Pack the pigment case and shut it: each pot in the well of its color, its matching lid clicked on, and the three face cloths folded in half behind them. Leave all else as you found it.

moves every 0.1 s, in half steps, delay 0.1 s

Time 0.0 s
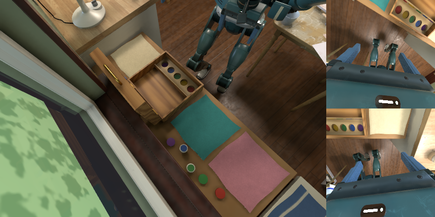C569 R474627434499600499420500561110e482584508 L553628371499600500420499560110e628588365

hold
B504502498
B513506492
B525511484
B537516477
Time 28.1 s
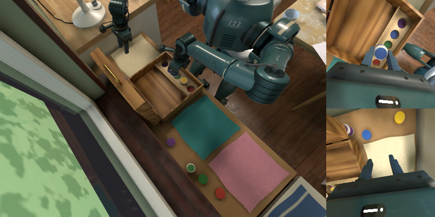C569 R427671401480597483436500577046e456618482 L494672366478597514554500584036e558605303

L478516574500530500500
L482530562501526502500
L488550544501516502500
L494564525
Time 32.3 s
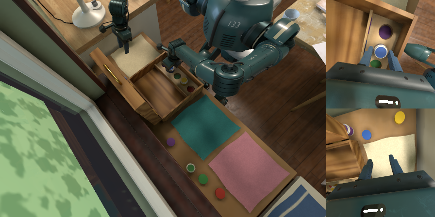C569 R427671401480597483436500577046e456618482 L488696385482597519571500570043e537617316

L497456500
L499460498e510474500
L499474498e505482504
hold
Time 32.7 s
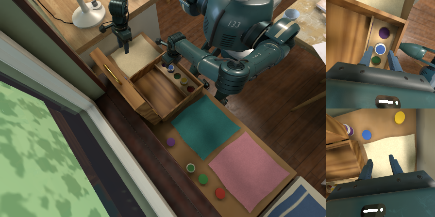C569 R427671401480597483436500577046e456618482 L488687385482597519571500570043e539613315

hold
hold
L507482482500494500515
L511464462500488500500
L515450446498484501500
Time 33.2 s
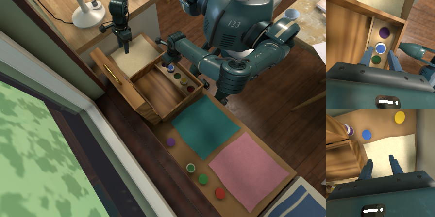C569 R427671401480597483436500577046e456618482 L488685384482597518570500571046e541611314

L518448438500480500500
L520456430500476500500
L522468426500474500500
L522482426500470500500e559486468
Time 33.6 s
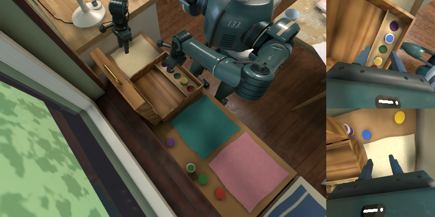C569 R427671401480597483436500577046e456618482 L492675370479597515559500581058e553606306

L520494424500468500500e557488472
L522502423500466500500e557496472
L522504420500466500500e558502474
L522506420499466498500
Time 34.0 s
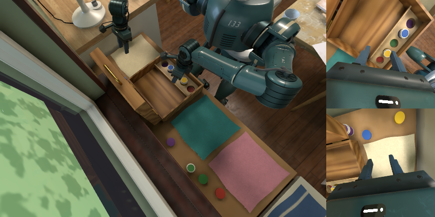C569 R427671401480597483436500577046e456618482 L496672354475596510538500592058e566605299

L524508422499466498500
L522506420500466500500
L524506419498466501500
L524506419498466501500e553504487
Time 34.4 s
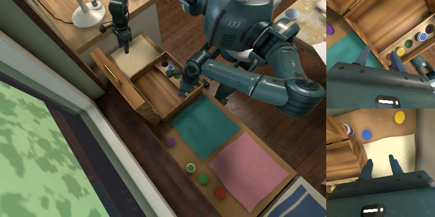C569 R427671401480597483436500577046e456618482 L501674336474596504513500599058e578607293

L524506422500466500500
L524506422500466500500
L524508419499466498500
L524506419499466498500
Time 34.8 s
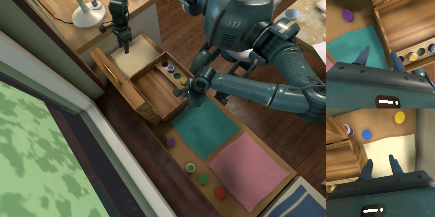C569 R427671401480597483436500577046e456618482 L506675318473596497487500599058e590609290

L524506419500464500500e539508495
L524506419498464501500
L524506422498466501500
L524506422500466500500
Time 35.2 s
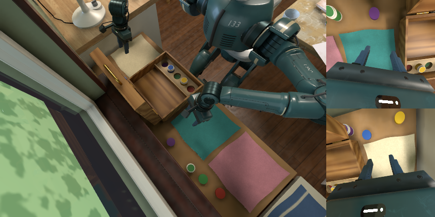C569 R427671401480597483436500577046e456618482 L512676300475596490461500592058e598611289

L525506421500466500500
L522508423500466500500
L517510427497466500500e507504500
L514514432497466500500e498498501
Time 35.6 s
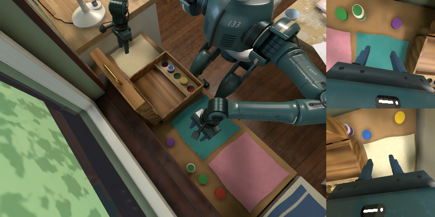C569 R427671401480597483436500577046e456618482 L517678283478596484439499579058e604615288

L509516436500470500500e493506498
L498524431500482500500e488526491
L489536426e479534489
L480544430
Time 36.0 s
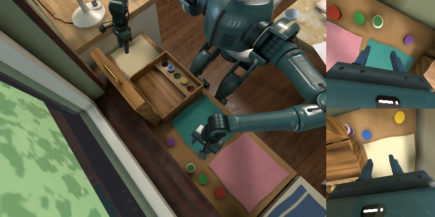C569 R427671401480597483436500577046e456618482 L518681268482596480424500565058e602617287

L474544442
L475536457
L481528469
L488514484
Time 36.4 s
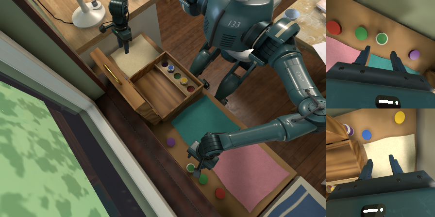C569 R427671401480597483436500577046e456618482 L513691255482596479424500565058e595623286

hold
hold
L500500500
L499504498
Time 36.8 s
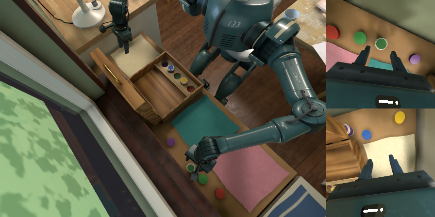C569 R427671401480597483436500577046e456618482 L512692253482596479424500565058e592624286

L495512494
L492522489
L490530487
L490530487
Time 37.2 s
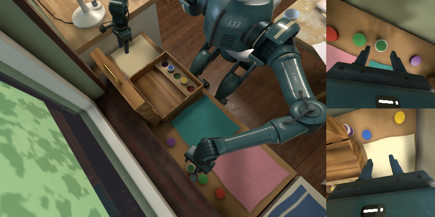C569 R427671401480597483436500577046e456618482 L511695252482596479424500565058e591625285

L489524488
L493518490
L496512495
hold
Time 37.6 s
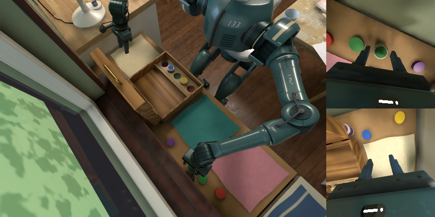C569 R427671401480597483436500577046e456618482 L509700249482596479424500565058e587628285

hold
hold
L500500500500500500472
hold
hold
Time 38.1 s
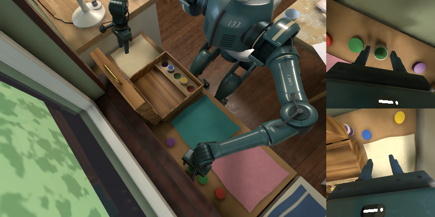C569 R427671401480597483436500577046e456618482 L508701249482596479424500565054e587628285

hold
hold
hold
hold
L500500500500500500490
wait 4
L509480508
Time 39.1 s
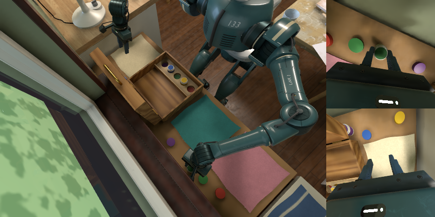C569 R427671401480597483436500577046e456618482 L508701249482596479424500565036e587628285

L516462518
L518454524
L516456528
L514460535500506500500e525476503
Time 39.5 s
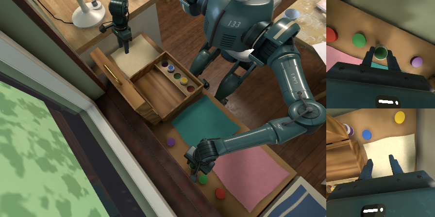C569 R427671401480597483436500577046e456618482 L511695252482596479424500565036e592625285

L509462546500512500500
L506466561502520499500
L500470576502526499500
L499472581500528500500
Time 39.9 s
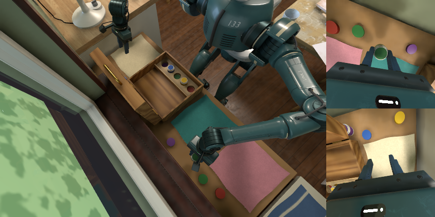C569 R427671401480597483436500577046e456618482 L513686262480596481430500572036e598621286

L498472584500528500500
L498472584502528499500
L498472584502528499500e506482505
L498472584501530502500e500480507
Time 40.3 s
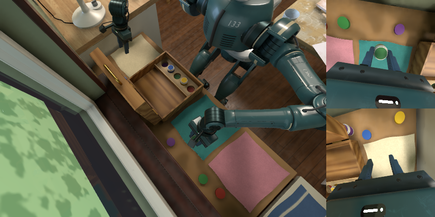C569 R427671401480597483436500577046e456618482 L513680281477596485447501585036e601618287

L497474585501530502500
L494478585500528500500
L491482584502528499500
L489484578502530499500
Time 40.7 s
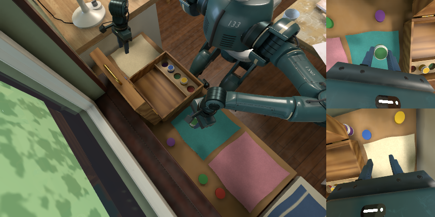C569 R427671401480597483436500577046e456618482 L513675299474596490467500594036e601614288

L490488573500532500500
L489492571500534500500
L486496571500532500500e466486505
L483498570501532502500e463484508
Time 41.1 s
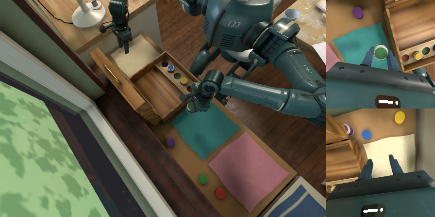C569 R427671401480597483436500577046e456618482 L511672316473596497490501600036e595612289

L483498570501534502500
L483500570502532499500
L483502570502532499500
L483502570500532500500
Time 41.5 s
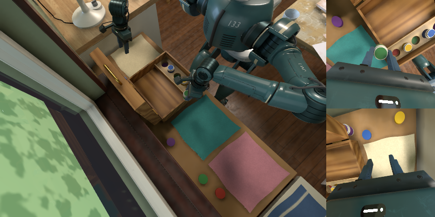C569 R427671401480597483436500577046e456618482 L507672331473596504514500599036e586609290

L483500570500532500500
L483500570501534502500e450490517
L482500569501534502500
L484500568500532500500
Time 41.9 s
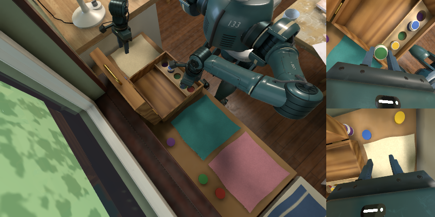C569 R427671401480597483436500577046e456618482 L504672347475596510539500592036e575608294

L484502568500532500500
L484504568500532500500
L486510564502532499500
L485522556503526500500e453508523
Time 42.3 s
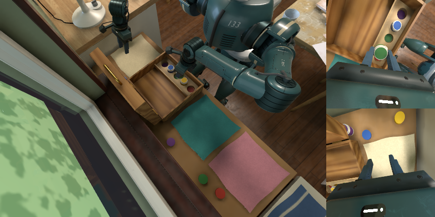C569 R427671401480597483436500577046e456618482 L500673362478596516560500580036e563608299

L489538548501518502500
L493554533500510500500
L496564521500504500500
L497556510
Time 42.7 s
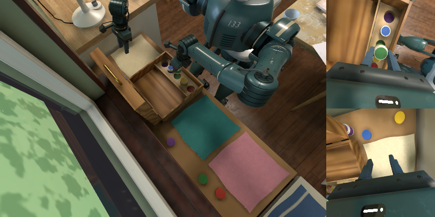C569 R427671401480597483436500577046e456618482 L498681373481596520571500570036e553611303

L500542507
L500524503
hold
hold
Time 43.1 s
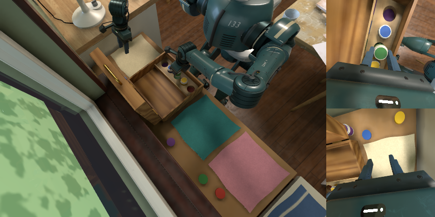C569 R427671401480597483436500577046e456618482 L497690375481596520571500570036e549615304

hold
L499508498
L499518498
L499520498
L500516500
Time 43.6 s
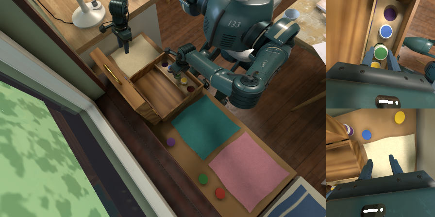C569 R427671401480597483436500577046e456618482 L497693374481596520571500570036e549617304

L500510500
hold
hold
hold
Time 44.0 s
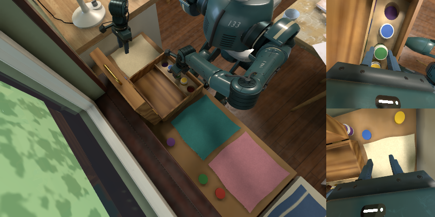C569 R427671401480597483436500577046e456618482 L497695374481596520571500570036e548618304

L500504500
L500510500
L500514500
L500512500e497500502
L500512500
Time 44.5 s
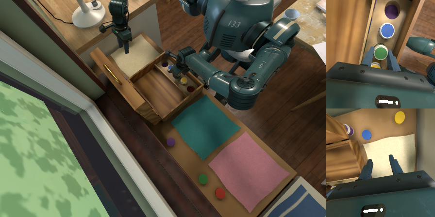C569 R427671401480597483436500577046e456618482 L497697374481596520571500570036e548619304

L500510500
hold
L500502500
hold
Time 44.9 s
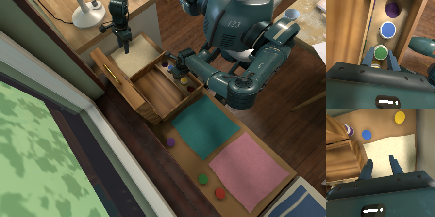C569 R427671401480597483436500577046e456618482 L497699374481596519571500570036e547619305

hold
L500500500500500500510
L500500500500500500507
hold
hold
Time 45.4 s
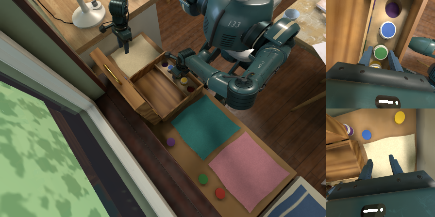C569 R427671401480597483436500577046e456618482 L497699374481596519571500570043e547619305

hold
hold
L500488500
L500476500
L499466498
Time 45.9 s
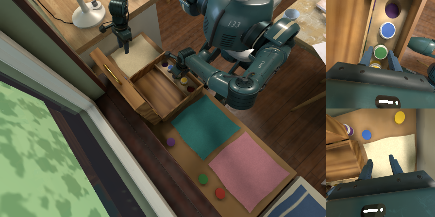C569 R427671401480597483436500577046e456618482 L497697374481596520571500570043e547619305

L499460498
L499456498
L500460500
L500476500
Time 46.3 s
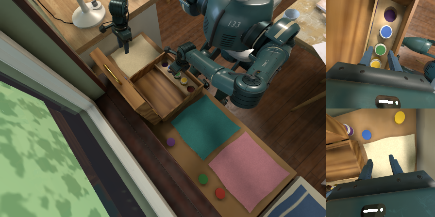C569 R427671401480597483436500577046e456618482 L497689374481596520571500570043e550615304

hold
L500500500
hold
L500498500500498500481
L501486494500490500500
L502472489501480502500
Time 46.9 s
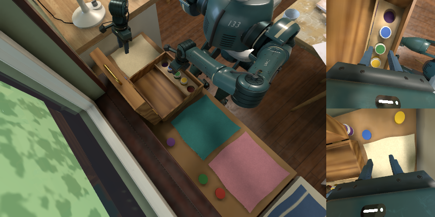C569 R427671401480597483436500577046e456618482 L497686374481596519571500570043e550614304

L501462484501470502500e523466500
Re502494499 L498456481501466502500e524460505
L500452480500464500500
L501452479498464501500
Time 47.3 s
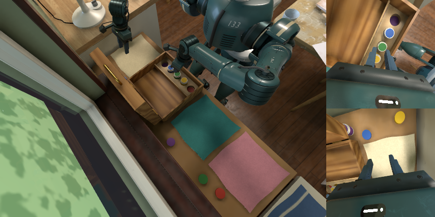C569 R427671401480597483436500577046e456618482 L497679371476596516556500583024e555607304

L501452479500464503500
L500452480501464502500
L500452480501462502500
L500452480500462500500
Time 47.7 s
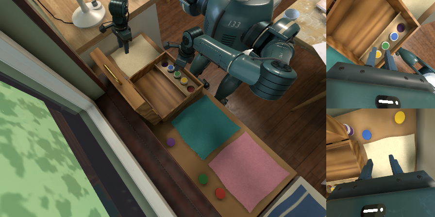C569 R427671401480597483436500577046e456617482 L497668366472595509531500595024e560600304

L497454480500464500500
L495454481501464502500e519466515
L495452481501464504500
L494454482501464504500
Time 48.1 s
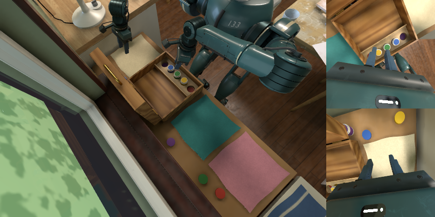C569 R427671401480597483436500577046e456617482 L497658362470595501503500600024e565593307

L490456483504464505500
L488456484503464508500
L488456484504464509500
L488458484504466509500
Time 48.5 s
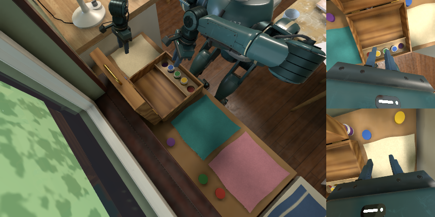C569 R427671401480597483436500577046e456617482 L495648358466594494476497597024e568588310

L485458484504466509500e515476519
L484458485504464509500
L484456485504464509500
L482458483504464509500
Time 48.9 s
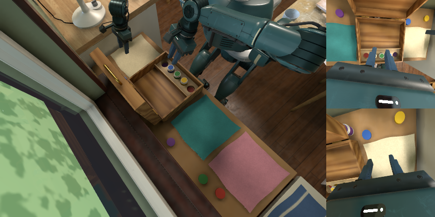C569 R427671401480597483436500577046e456617482 L492638355462592488451491587024e571583313

L482458483504464509500
L484458485504466509500
L484460485504466509500
L482464483504464509500
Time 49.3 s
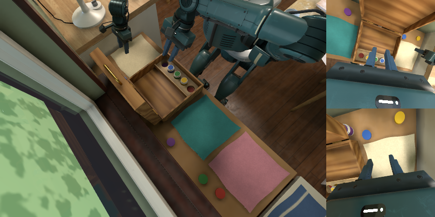C569 R427671401480597483436500577046e456617482 L488629352460590481431484570024e572579318

L478466484504464509500e496480531
L478468484504466509500
L477468483503466510500
L474472482503464510500
